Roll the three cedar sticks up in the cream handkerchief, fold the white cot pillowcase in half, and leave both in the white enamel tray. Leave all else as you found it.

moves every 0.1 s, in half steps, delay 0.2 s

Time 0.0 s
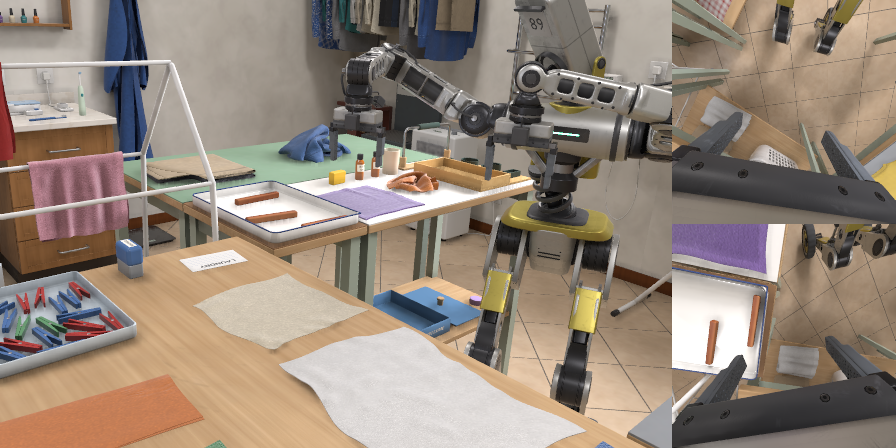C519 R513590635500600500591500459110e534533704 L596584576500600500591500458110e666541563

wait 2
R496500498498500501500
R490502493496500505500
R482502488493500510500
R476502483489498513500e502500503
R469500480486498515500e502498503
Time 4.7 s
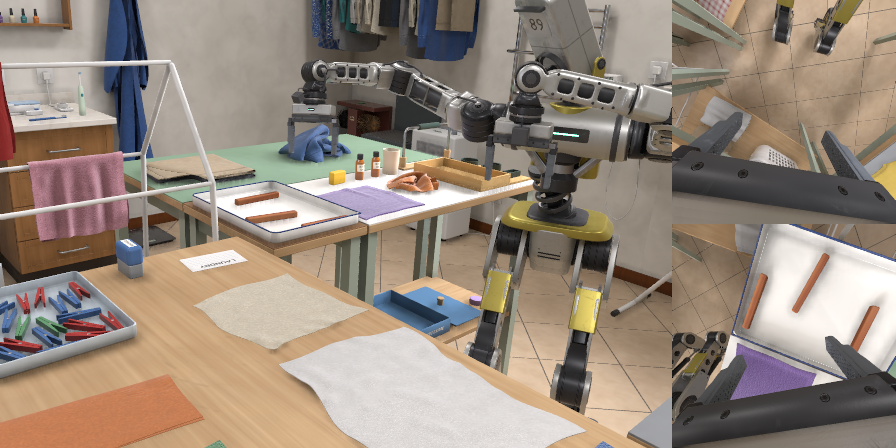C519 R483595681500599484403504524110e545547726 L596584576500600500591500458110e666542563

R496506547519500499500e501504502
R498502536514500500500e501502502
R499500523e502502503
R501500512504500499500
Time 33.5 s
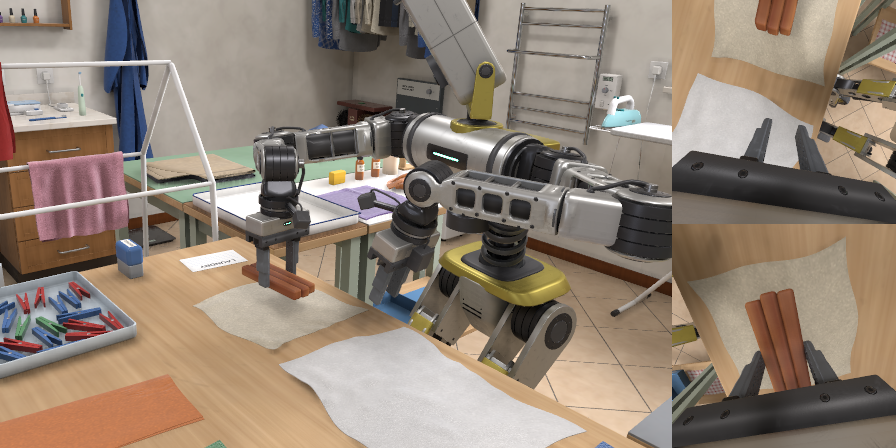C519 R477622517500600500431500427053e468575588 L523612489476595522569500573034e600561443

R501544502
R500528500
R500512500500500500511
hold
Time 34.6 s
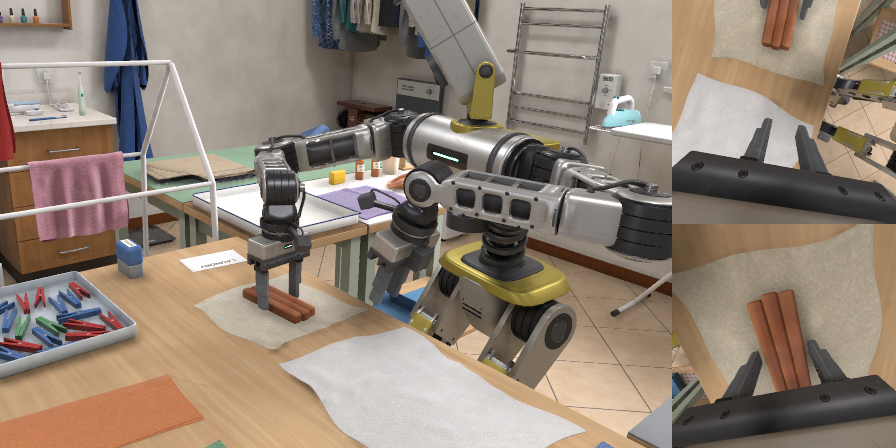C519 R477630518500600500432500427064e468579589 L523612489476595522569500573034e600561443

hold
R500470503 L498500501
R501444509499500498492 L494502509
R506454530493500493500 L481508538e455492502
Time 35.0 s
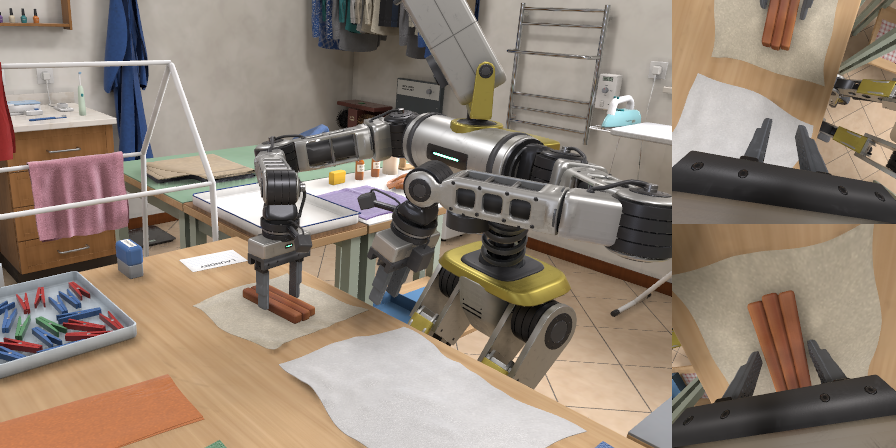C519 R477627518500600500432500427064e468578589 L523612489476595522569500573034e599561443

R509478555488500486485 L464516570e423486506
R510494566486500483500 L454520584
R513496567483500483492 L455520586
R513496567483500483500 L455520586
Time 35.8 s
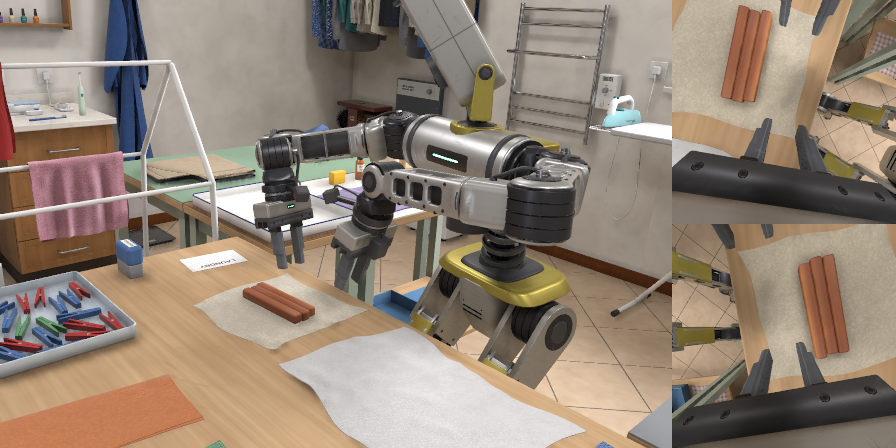C519 R482620541520596481432500427034e466582622 L507619519477595522569500573034e564560451

R503500515 L489504520
R502502506499500498500 L496502508
hold
hold
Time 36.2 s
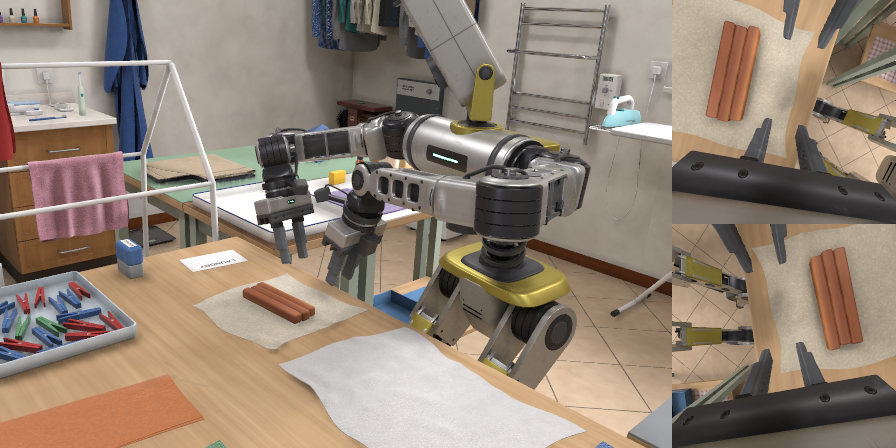C519 R483620545524595478431500427034e467582628 L504620524476595522568500573034e559561454

hold
R497526500 L499526498
R496550498 L496550498e494518502
R496554498 L497554500
R496544498 L499544498
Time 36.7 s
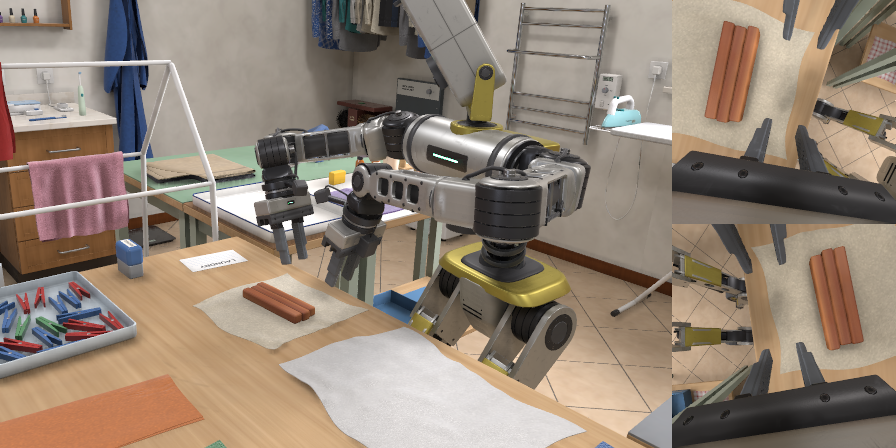C519 R482624545524595478432500427034e468584629 L504624524476595522569500573034e558563454

R498526497 L498526497
R497508495500500500493 L495506496500498500494
R495502496 L495504493
R494502495500500500493 L495504493500500500493
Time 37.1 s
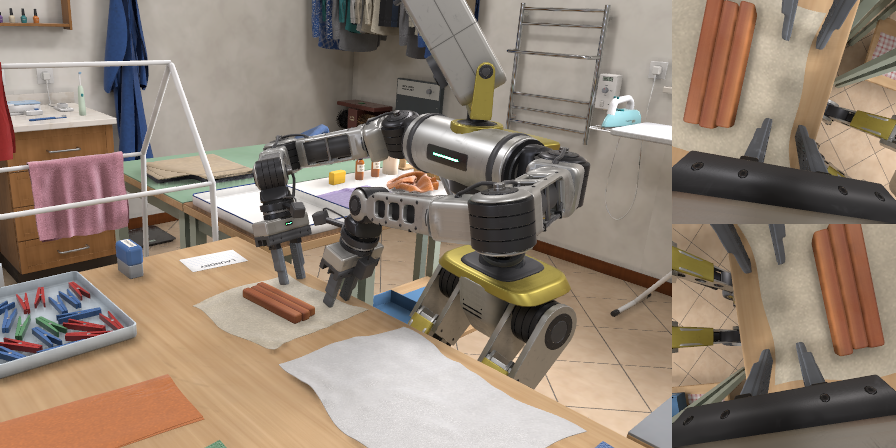C519 R482631544524595477432500427034e468587628 L503631524476594522569500573033e558566454

R494502495 L494504492
R494502495502500499490 L495504493499500498490
R494502495502500499490 L494504492499500498490
R495502493500500500497 L495504493502500499497
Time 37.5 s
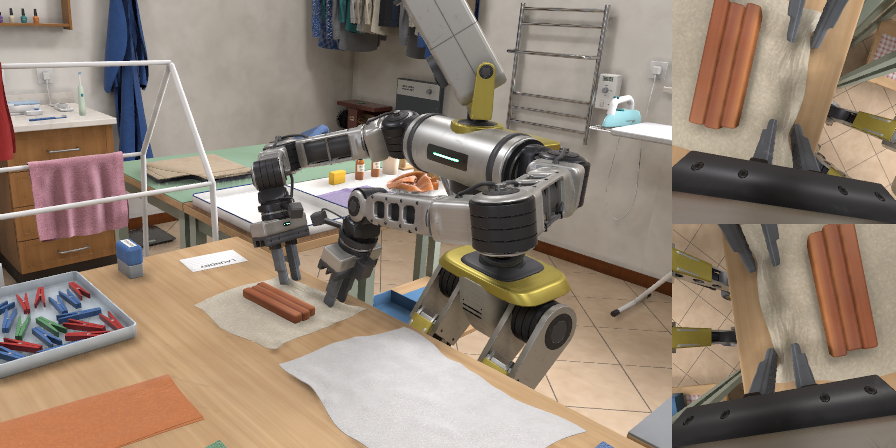C519 R480631543524594477431499427012e468587627 L502631523475594522568501573011e558566454

R495502493 L495504493
R495502496500500500495 L497504495499500498495
R496502498 L497504495
L497504495
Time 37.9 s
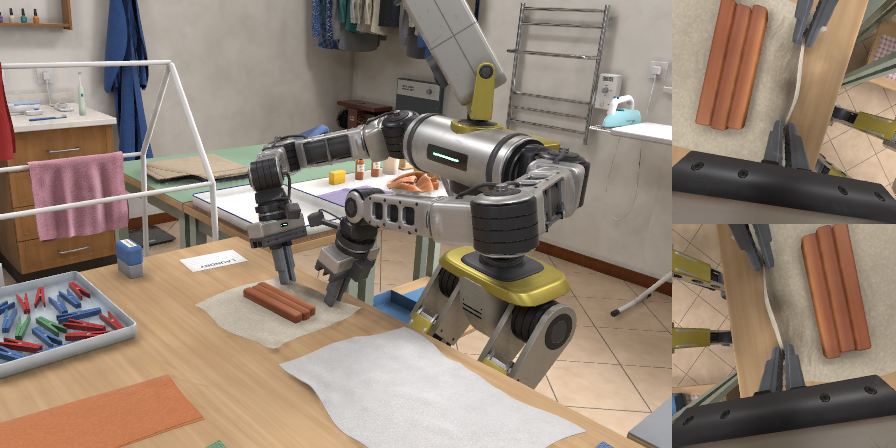C519 R479631542524594477432500427002e468587626 L501631522476594522568500573002e558566453

R498502497
L499504496
R496502498 L499504496
hold
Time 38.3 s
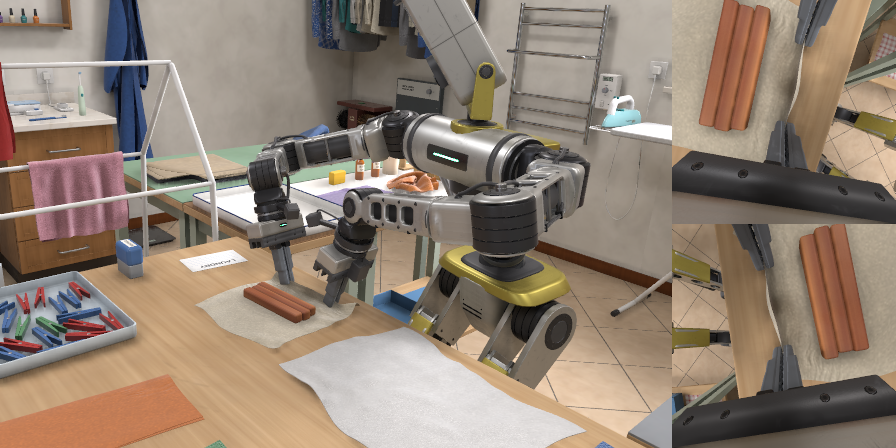C519 R479631542524594477432500427002e468587626 L501631521476594522569500573002e558566453

hold
hold
R495484496503500498500 L495486493502500496500
R489466491508500494500 L490468490507500493500
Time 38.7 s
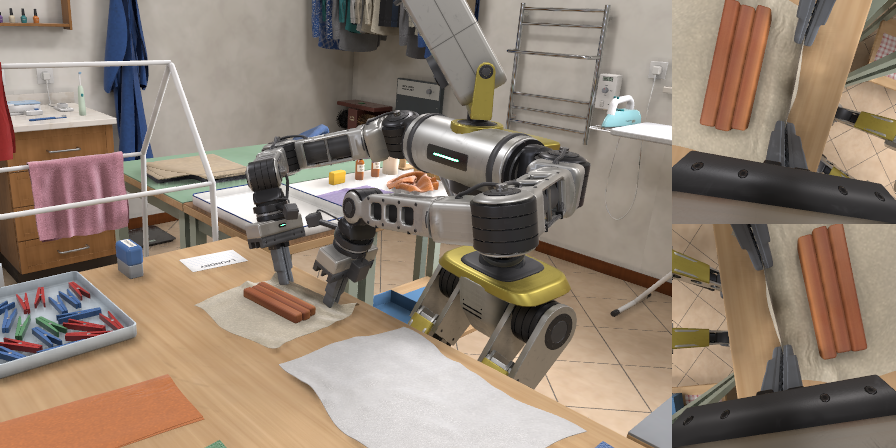C519 R479631541524594477432500427002e468587626 L501631521476594522569500573002e558566453

R481458484514500488500 L483458483514498488500
R478462479519500482500 L478462476519498482500
R476472473522500479500 L476472473522500479500
R473484472523500481500 L476484473522502479500
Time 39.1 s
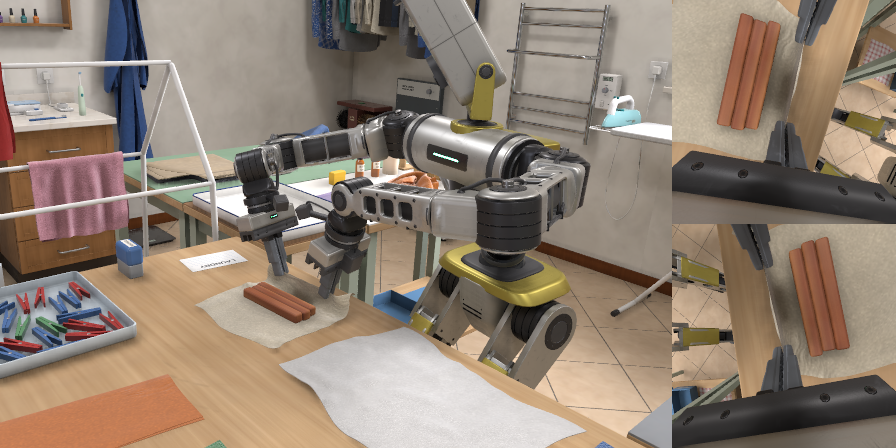C519 R475623538533594486432513428002e466583616 L497623517484594531567487573002e560565453

R474494474523500481500 L477494475522500479500
R475502476522500479500 L478502476522500479500
R478510476524500478500e512484420 L479510478522500479500
R481512479520500483510e513480425 L481512479519500482510
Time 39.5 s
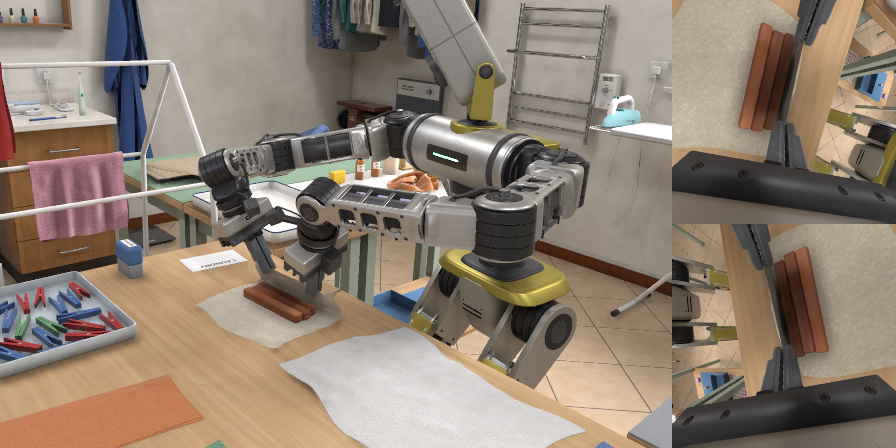C519 R469622532549587504437539432002e466581599 L491622511501587549563461567002e557569454

R483510483500500500507e504488475 L486510483502500499507
R486508488481500518518e492494530 L488506486483500517521
R485506489469502529500 L485504486468500528500
R482506481464502533527 L482506481464500533536
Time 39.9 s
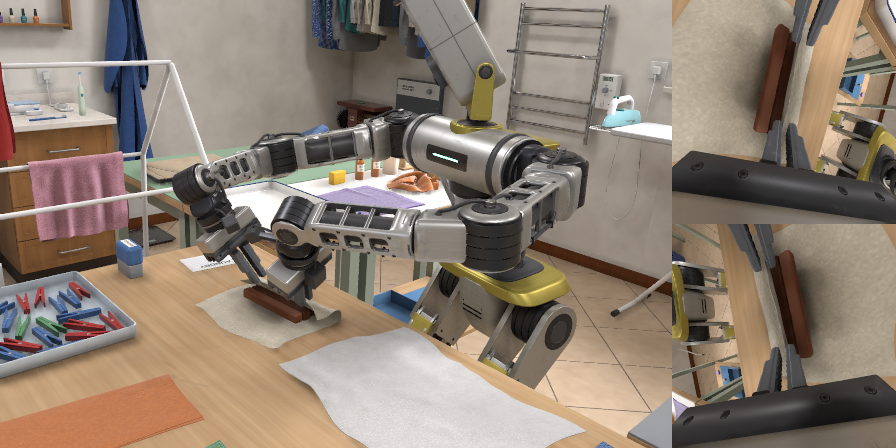C519 R466624528548587504437538432019e467578593 L488624508501587549563462567009e556571455

R477506475463500534500 L478506476464500535500
R476506473465500534504 L476506473464500533504
R475502476471500528500 L474502474471500528500e504472499
R475500476478500521500e498506518 L475500476478500521500e500478497
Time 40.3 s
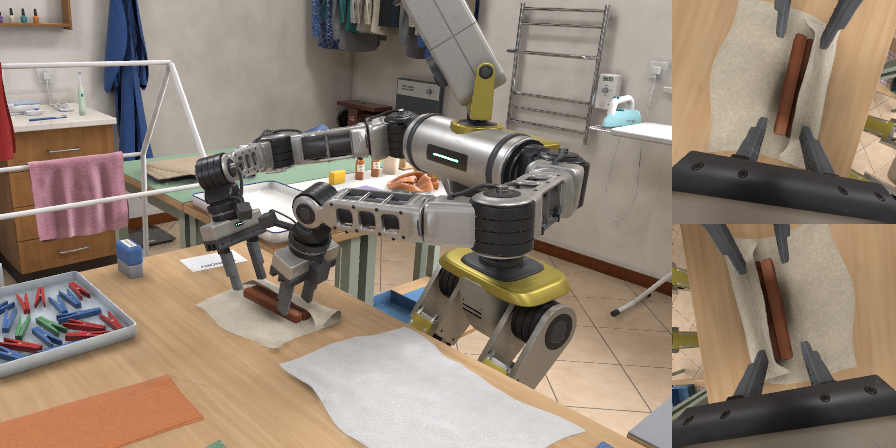C519 R462625523525595479432502427050e465579605 L484625503478595524568498573049e558565454

R478498476488500511500 L480498475488498511500
R478498476497500502491 L478498476497498502492
R472494471505500494500 L474492470505500494500
R467480464512500489493 L466480465512502489492
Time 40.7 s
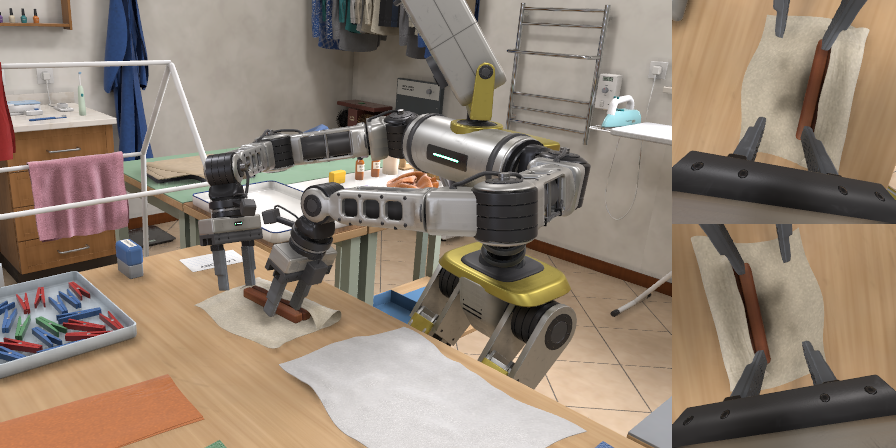C519 R457625518516594470432488427041e465579605 L479625497468594514567512573041e558563454

R469478463512500489500 L465480461510500490500
R471484469507500493500 L469486466508500494500
R478490479505500497500 L475490476505500497500
R488494486 L484494484503500498500
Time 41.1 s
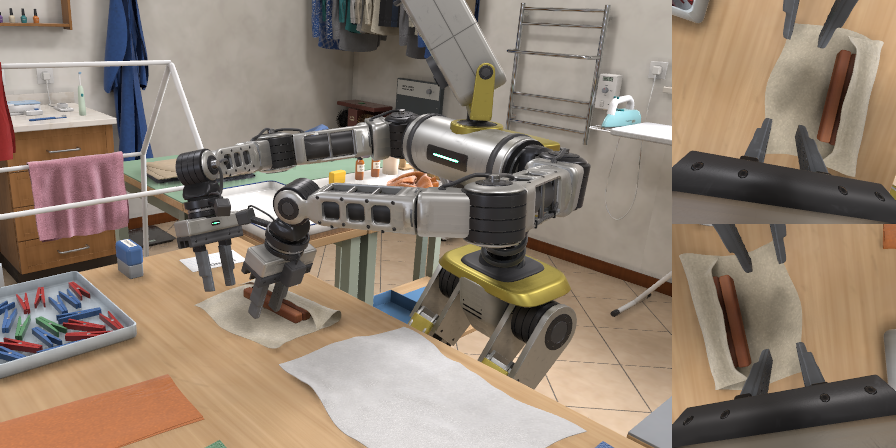C519 R449621510523594477432499427034e467575589 L471621489475594522568501573033e554564456

R495498493502502499500
L499500498
R500500500500500500500
R500500500
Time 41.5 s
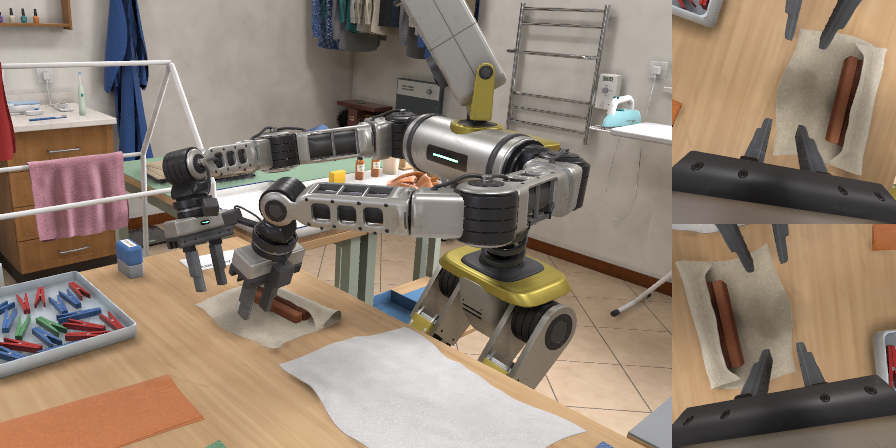C519 R448620509524595478432500427034e469574585 L469620488476594522568500573033e553564457

R498504501 L500504500
R501528502 L501528502
R503552505 L502552503
R502556503 L502556503
R501544502 L502542503
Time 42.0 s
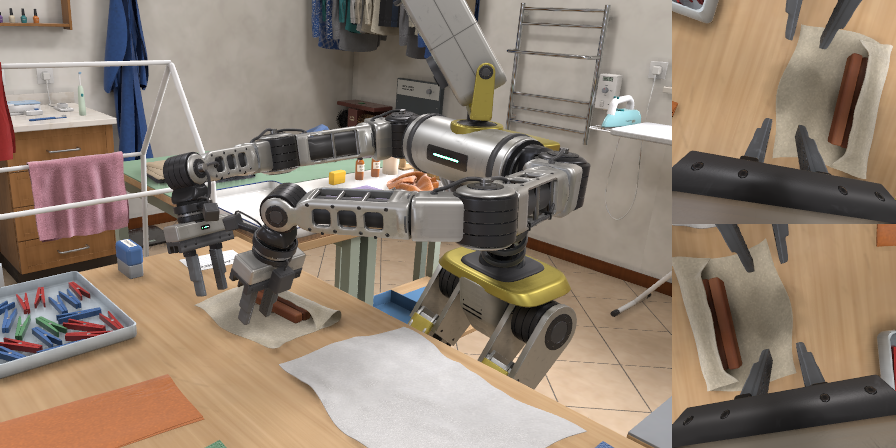C519 R449626509524595478432500427034e469577585 L470626488476594522568500573033e552567457

R504526502 L502524503
R503508505500500500493 L503508505500500500494
R505506507 L506508505
R505506507500500500490 L506508505499500498493
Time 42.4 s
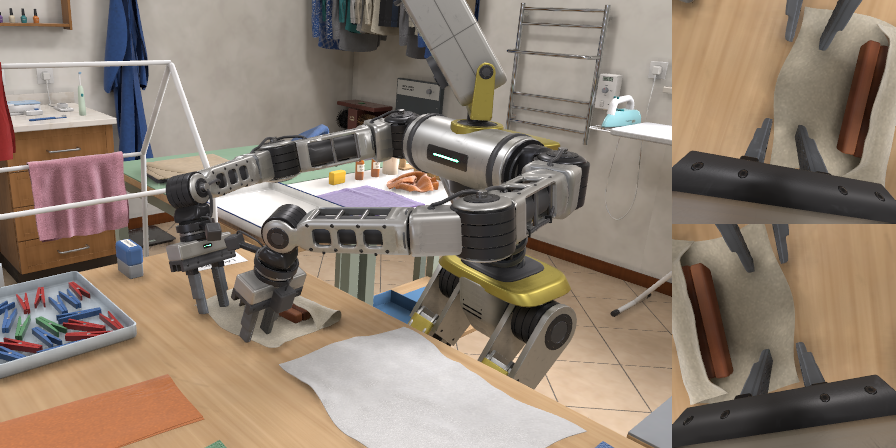C519 R449631510524595478432500427028e469579586 L470631489475594522568500573028e552569458

R505506507500500500490 L506508505
R505506507500500500496 L506508505499500498490
R505506507 L506508505502500499490
R505506507502500499495 L506508505502500499497
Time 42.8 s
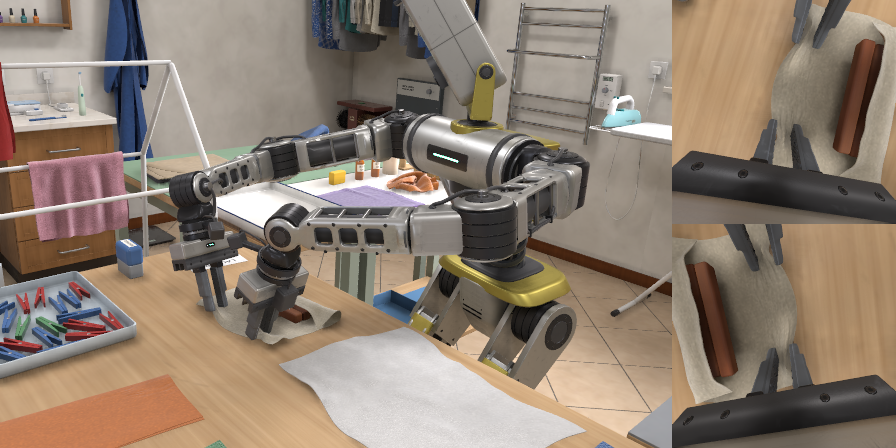C519 R450631511524594477432499427013e468580589 L471631490476594522568501573010e553569457

R506506505 L506508505
R506506505502500499495 L505508504499500498495
R503506505 L507508503
R501506504 L506506501
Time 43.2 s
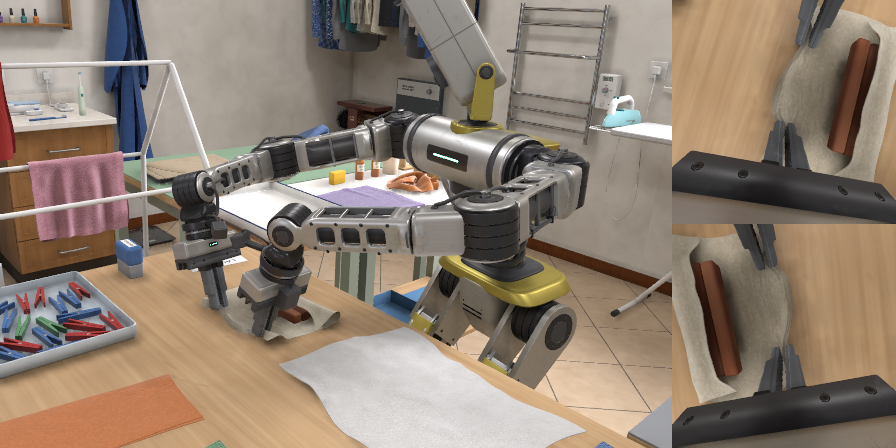C519 R451631512524594477432500427002e468580590 L472631491475594522568500573002e554569457

R501506504 L504506502
R502506506 L504506502
hold
hold
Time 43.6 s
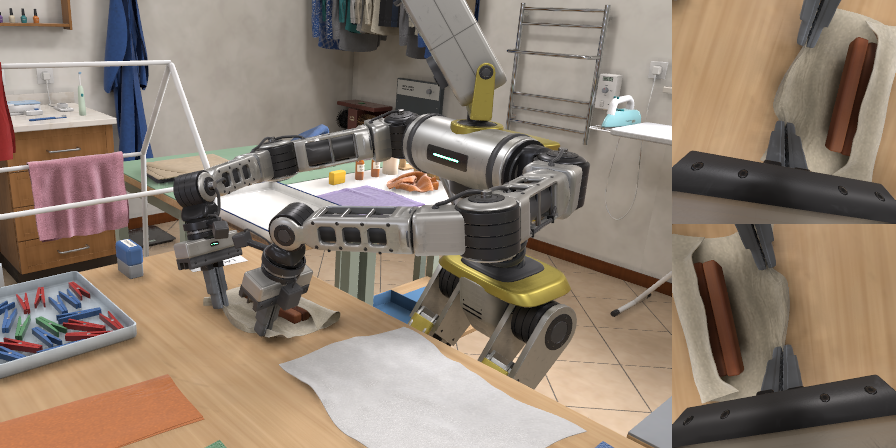C519 R452631513524594477432500427002e468580591 L473631492475594522568501573002e554569457

hold
R506486508498500504500 L509486506497500502500
R513466515493500507500 L515468514492500506500
R519454523486500512500 L523456523486500512500
R526460530483500517500 L530460532482500516500
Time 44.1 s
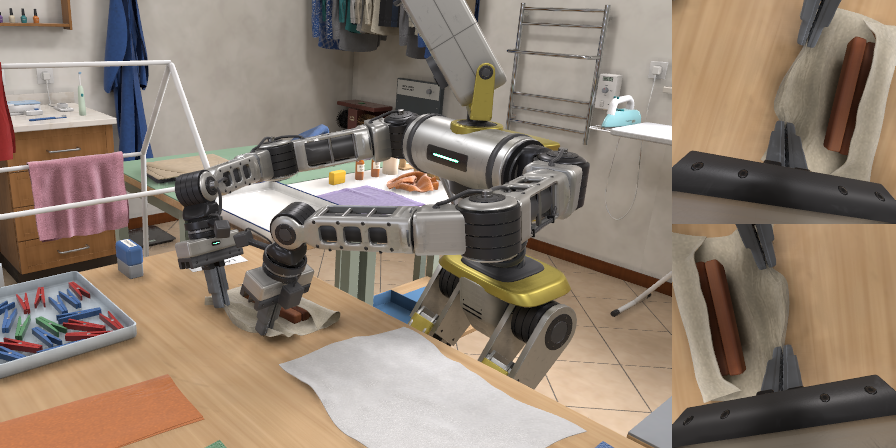C519 R453629514522595476432498427002e466579596 L474629492474594521568503573002e555567455

R533470536478500521500 L537468538479500519500
R534478537476500522500 L538478539476500522500
R533488536478500521500 L537488538475500520500e503472500
R531498534478500521500 L535500536477500519500e490478510
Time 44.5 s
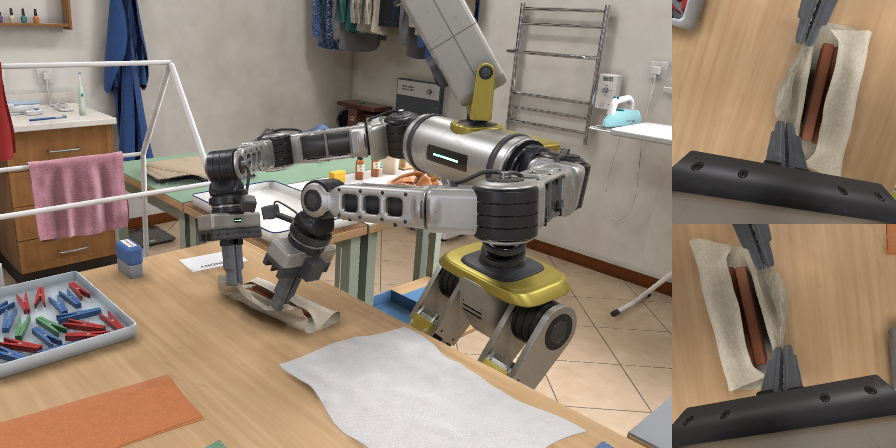C519 R459621520509592462433477429002e465579614 L481621500461592507567522571002e560559453

R529506534478500521500 L533506536479500519500
R528508529482500516510 L530508532483498517510
R519506521500500500507 L521506522498498501507
R515506514517500483516 L513506515517500483518
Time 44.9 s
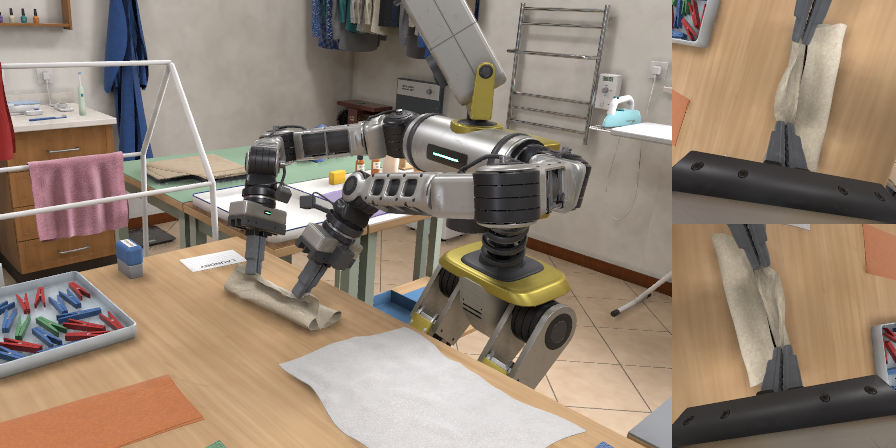C519 R466621528495585447438456435003e467581630 L488621508448585492561544566002e557557455

R515508514529498472500 L514508512531500471500
R518508519536498467527 L518508519536500467524
R523506523539500465500 L522506524537500466500
R523504523537500466504 L522504524536500467504
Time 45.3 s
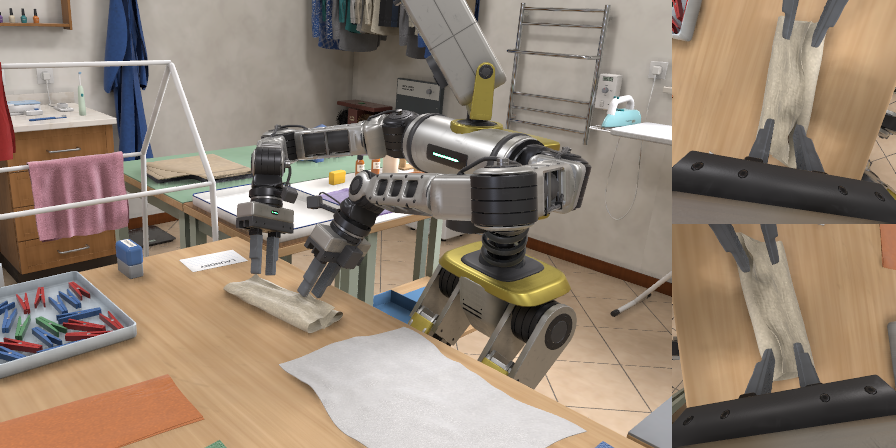C519 R469623532507591460434474430042e466579624 L492623512460591504566525571042e559559454

R519504521529500472500 L517504520529500472500
R513504515521500481500 L513504515522502479500
R510504510512500489500 L511502512512502489500
R507498507 L509496509
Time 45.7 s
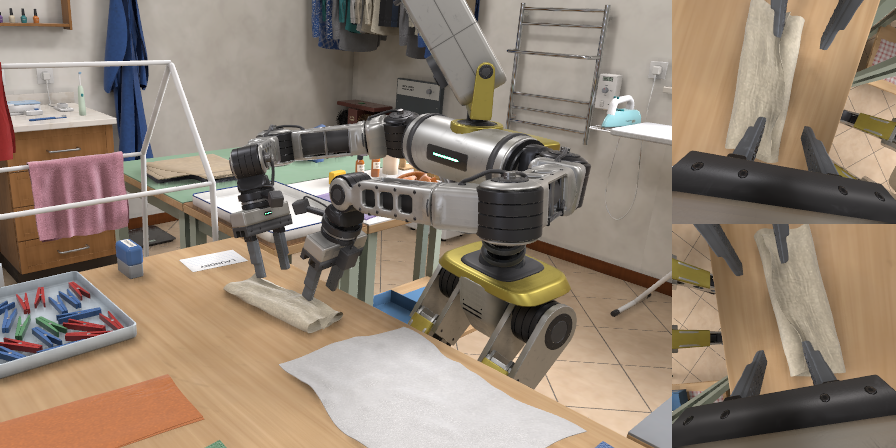C519 R474623536529594483432508427050e465579617 L496623516481594527568493573050e559563453

R505476504498500504500 L507474503497498502500e504474499
R501454494495500511516 L510454490493498507495
R503460476499500516500 L532460465493500507500
R505480459507498520518 L552476441493500505496
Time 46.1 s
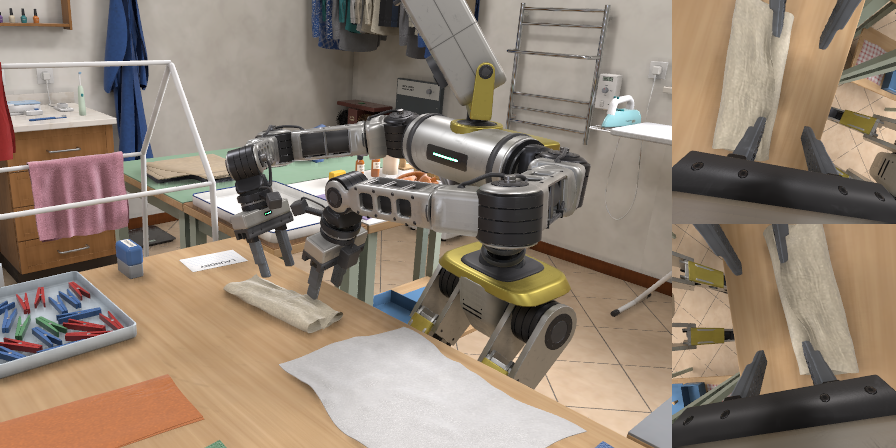C519 R475620538530594485432510427050e464577617 L498620517482594529568490573050e561559452

R506492454512498521500 L559484431495500503500
R506492454512500521514 L559486431497500502496
R505492455511500519500 L562490432497500502500
R505494455511500519510 L560490433497500502497
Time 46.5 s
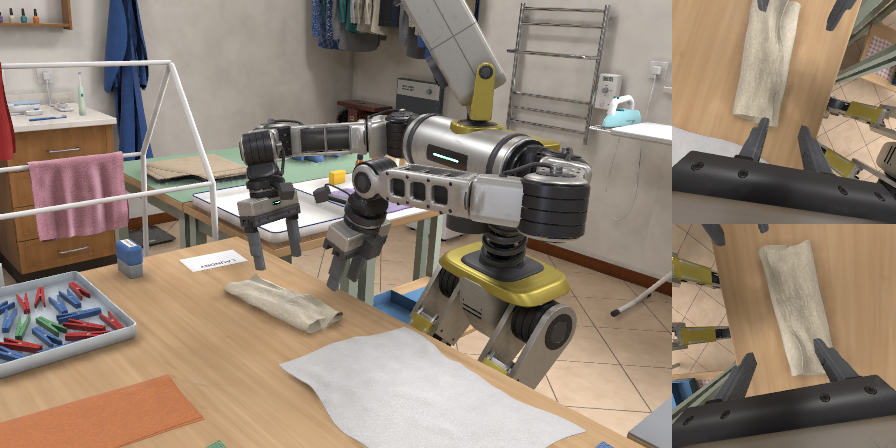C519 R476616529516598491432504427092e464572604 L509614505478594525568497573037e580558445

R503496463509500516500 L549492445497502502500
R503496473506498513500 L534494461
R501496484506500508500 L521496475
R502498489 L513496484
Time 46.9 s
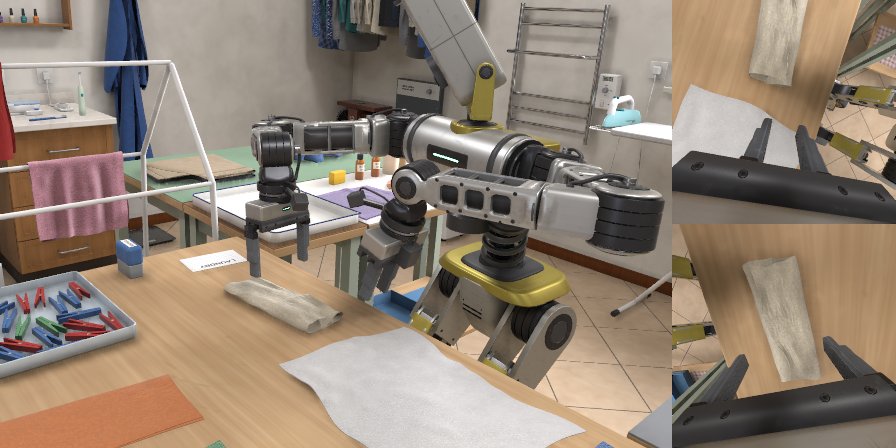C519 R477614520502600499432500427104e466568591 L521612491476594523568500573034e597560443

L505498494498498501500
L502500499
hold
hold
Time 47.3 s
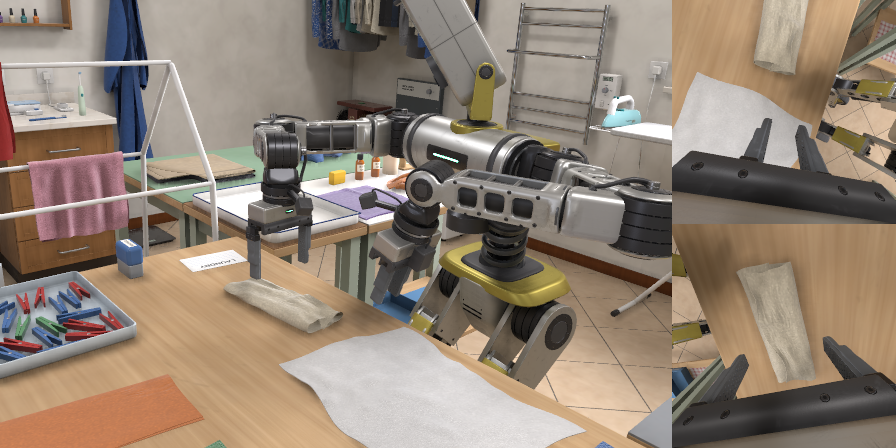C519 R477614518501600500431500427104e467567589 L523611489476594522568500573034e600560443

R500524500500498500500
R500546500500496500500
R501556502
R500552500
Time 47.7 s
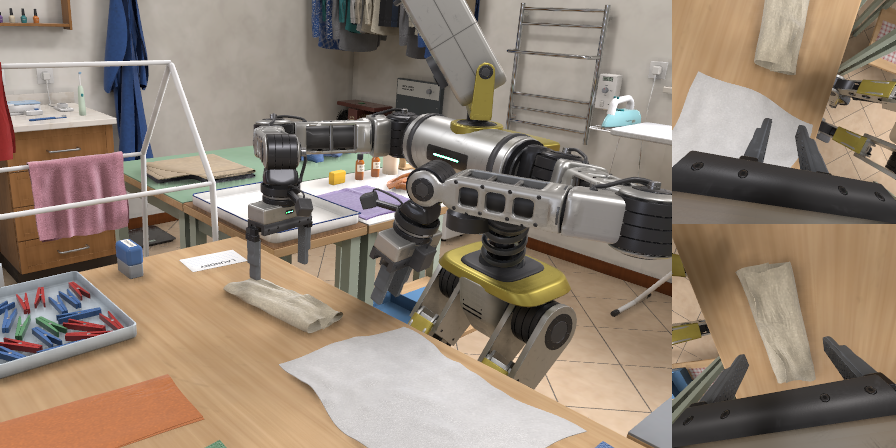C519 R478617518500600500432500427104e467570589 L523611489476594522568500573034e601560443

R500550500
R500546500500500500488
R500530500
R500514500498500501486
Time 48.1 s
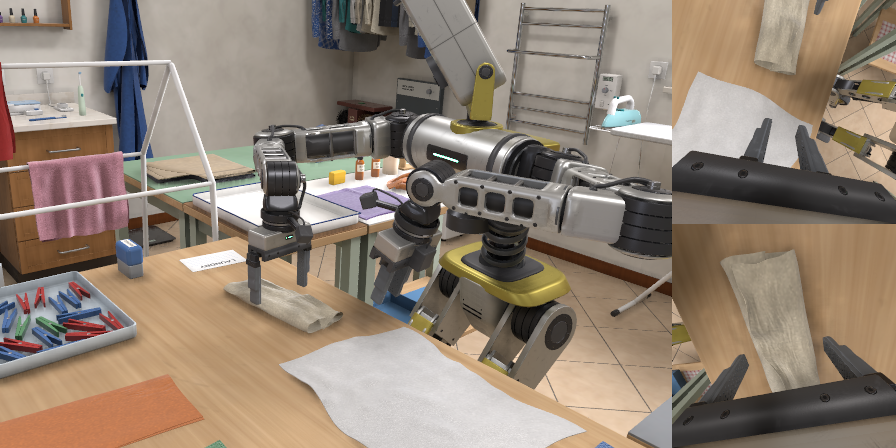C519 R478630518501600500433501426093e467575590 L523612489476594522568500573034e600560443

R502502499
R500496500500500500490
R500494500
R500496500500500500490
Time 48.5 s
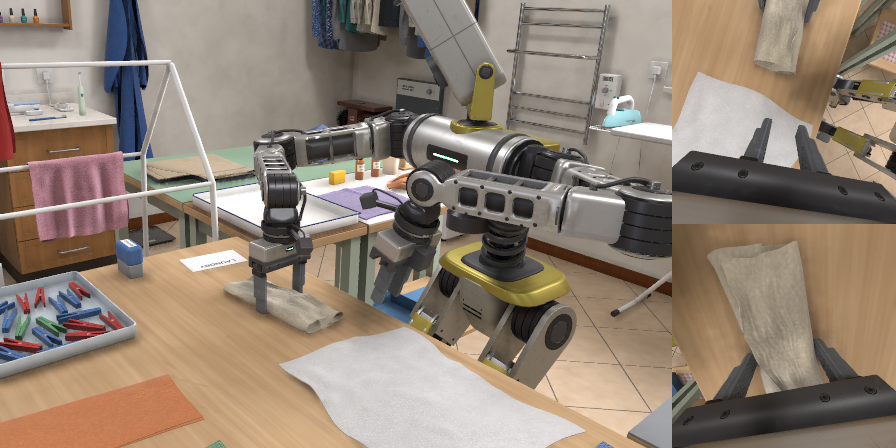C519 R478632518500600500433500426070e467576590 L523612489476594522568500573034e600560443

R500500500500500500490
R500504500
R500506500
R500504500
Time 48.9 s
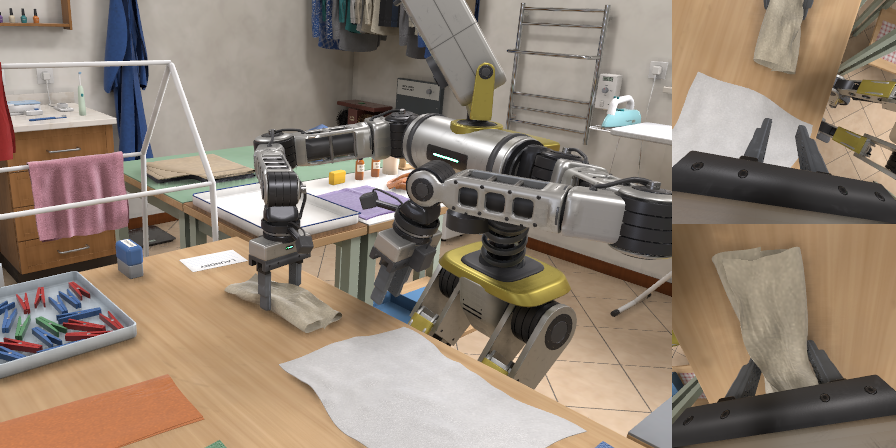C519 R478631518500600500433500426059e467576590 L523612489476594522568500573034e600560443

R500502500
R500502500
hold
hold
R500500500500500500497
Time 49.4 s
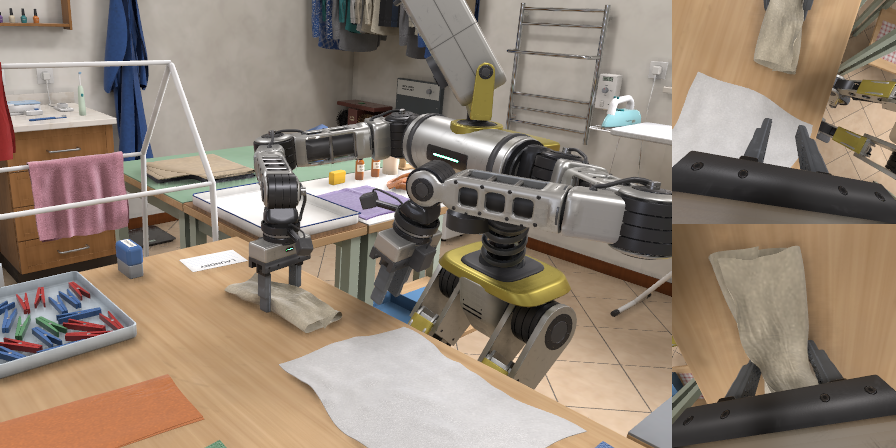C519 R478632518500600500433500426059e467576590 L523612489476594522568500573034e600560443

hold
hold
R500500500500500500497
hold
hold
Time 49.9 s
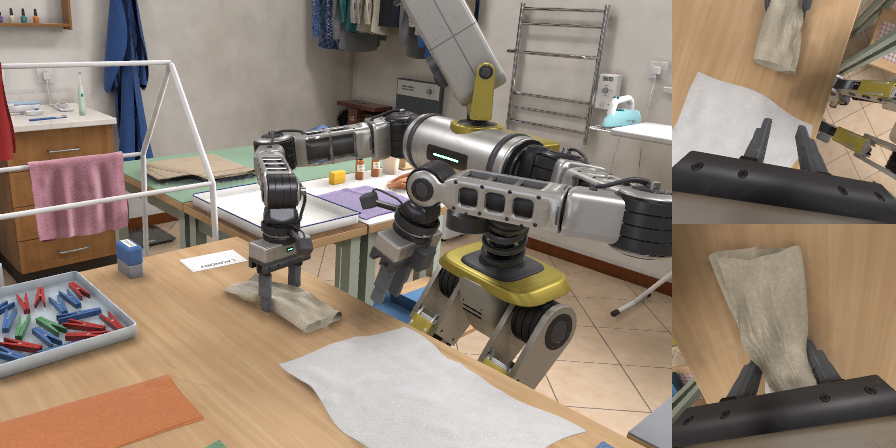C519 R478632518500600500433500426056e467576590 L523612489476594522568500573034e600560443

hold
R500502500500500500507
R500500500
R500498500
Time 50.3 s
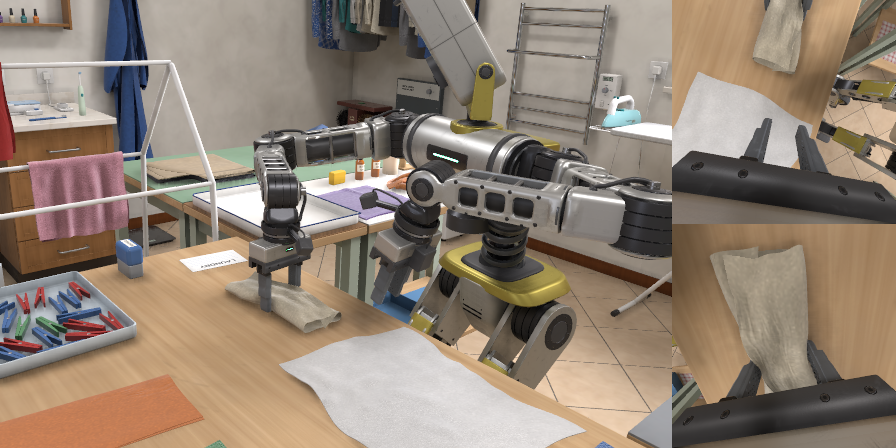C519 R478632518500600500433500426057e467576590 L523612489476594522568500573034e600560443

R500494500
R500494500
R500494500
hold
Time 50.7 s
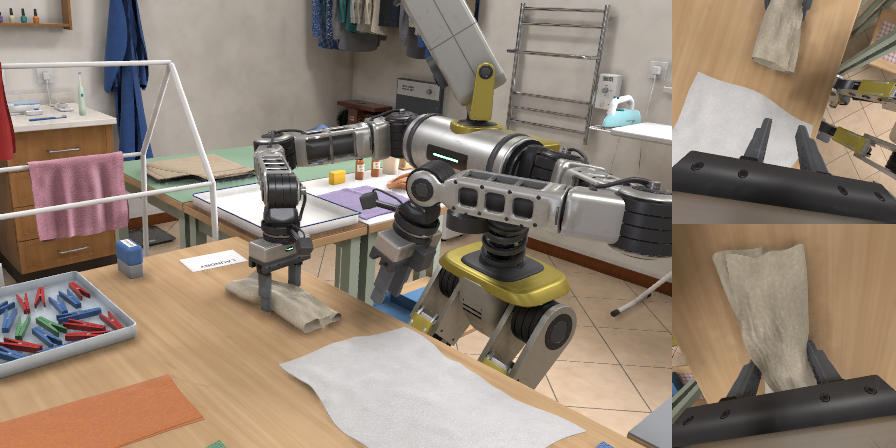C519 R478631518500600500433500426057e467576590 L523612489476594522568500573034e600560443

hold
hold
hold
hold
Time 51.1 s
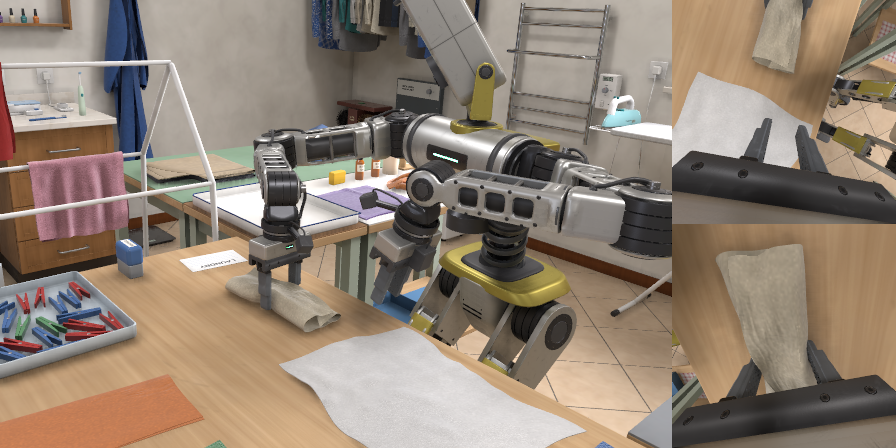C519 R478631518500600500433500426057e467576590 L523612489476594522568500573034e600560443

hold
hold
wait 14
R500466500500500500509
R499434506
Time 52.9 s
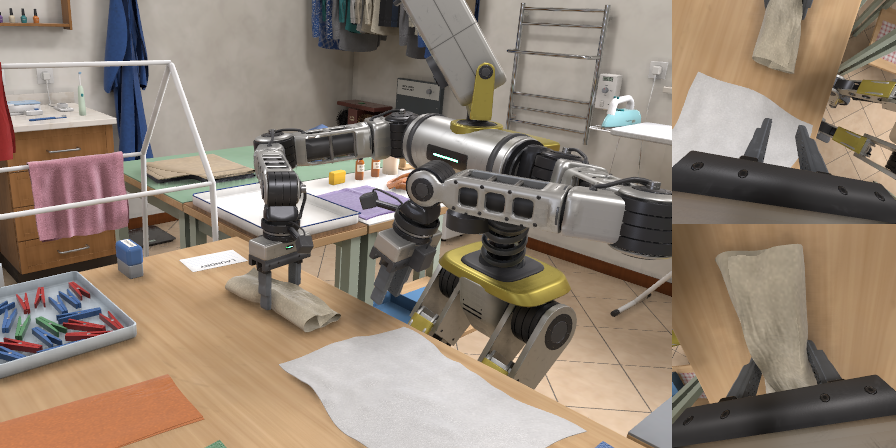C519 R478631518500600500433500426057e467576590 L523612489476594522568500573034e600560443

R497428534500508500500
R496442564500516500500
R492466589500522500500
R492488603502526499500e489492599
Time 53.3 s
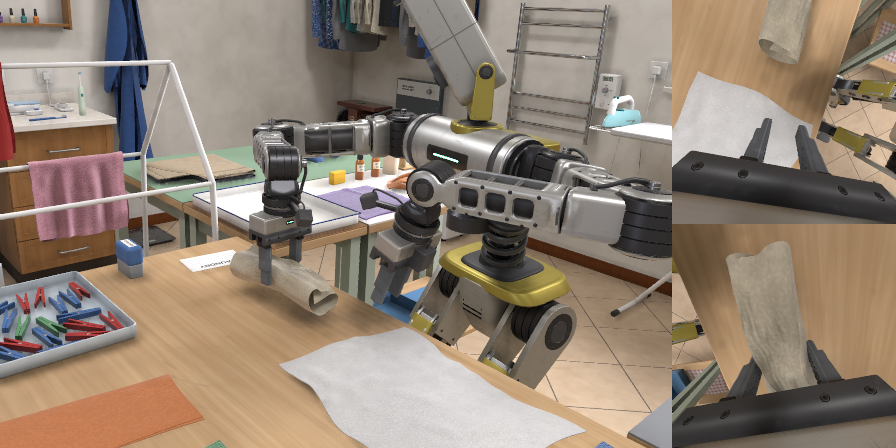C519 R477616528500600499427499432057e465569597 L523612489476594522568500573034e600560443

R493500608502528499500e496494608
R493502608502528499500
R491502609502528499500
R491500609502528499500
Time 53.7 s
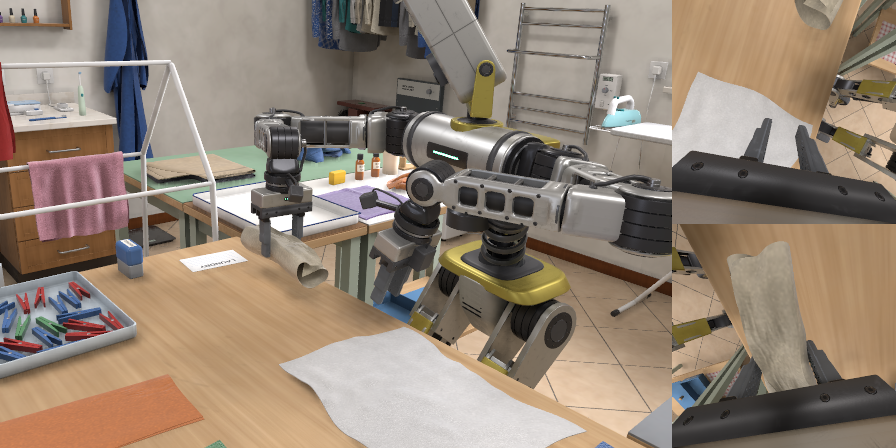C519 R475616549500600500416500446057e464568620 L523612489476594522568500573034e600560443

R493500608500526500500
R492500606500526500500
R490500607502528499500
R491502609502528499500
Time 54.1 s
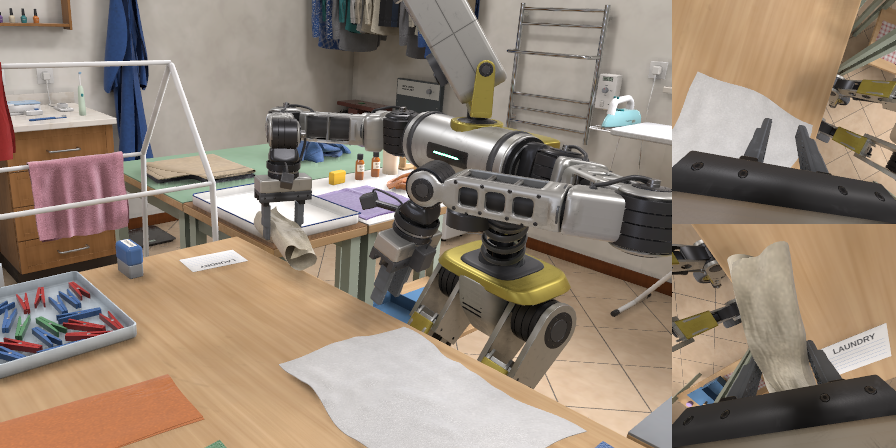C519 R474616573500600499406500465057e472568645 L523612489476594522568500573034e600560443

R493500608503526500500
R492500606501526502500
R492500606500528500500e592494582
R491500609502528499500e595494572
